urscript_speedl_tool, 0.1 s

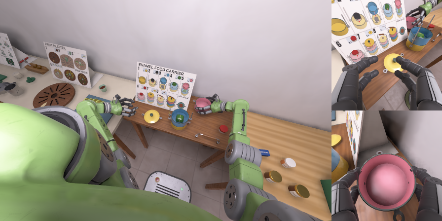R 273 710 510, -55 64 53, 69 0 73, 107, tips 19 -63 147, 18 61 147, -18 61 147, -18 -62 147. L -207 629 437, 70 57 43, 52 0 -85, 39, tips 19 27 147, 18 -27 147, -18 -27 147, -18 27 147. Base. Camera 777, 0 84 55, 100 0 0

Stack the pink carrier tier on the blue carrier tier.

speedl(in_tool([0.096, -0.153, -0.148, 0.21, -0.03, -0.21]), a=5) # right
rq_move(68) # right
set_thumb([0.000, 0.000, 0.000]) # right
set_index([0.000, 0.000, 0.000]) # right
set_middle([0.000, 0.000, 0.000]) # right
set_ring([0.000, 0.000, 0.000]) # right
speedl(in_tool([0.000, 0.000, 0.000, 0.00, 0.00, 0.00]), a=5) # left
rq_move(177) # left
set_thumb([0.000, 0.000, 0.000]) # left
set_index([0.000, 0.000, 0.000]) # left
set_middle([0.000, 0.000, 0.000]) # left
set_ring([0.000, 0.000, 0.000]) # left
set_base([0.000, 0.000, 0.00])
